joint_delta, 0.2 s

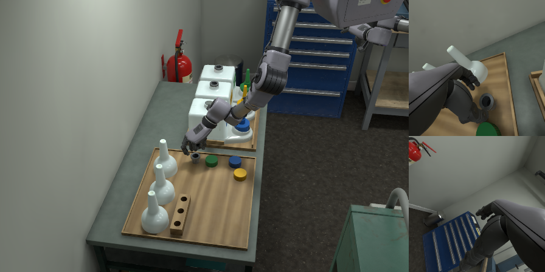R joints -47 32 135 137 30 -135, 309 -300 329, 56 -32 -77, 83 26 49, 96, tips 15 -12 123, 26 105 124, 5 106 125, -16 106 122, -40 102 103. L joints -35 26 71 -20 -45 120, 102 581 83, 0 0 -100, 0 -100 0, 56, tips 15 -11 124, 24 -83 125, 5 -82 126, -11 -40 66, -27 -37 59. Torso joints 790. Base. Camera -1146 997 1234, 73 -27 -63, -36 -93 -1

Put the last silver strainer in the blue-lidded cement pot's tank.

Rt500500500i500500500r500500500 L537482432471535509495t500496500i500502500m500502500r500500500l500500500 B500500500
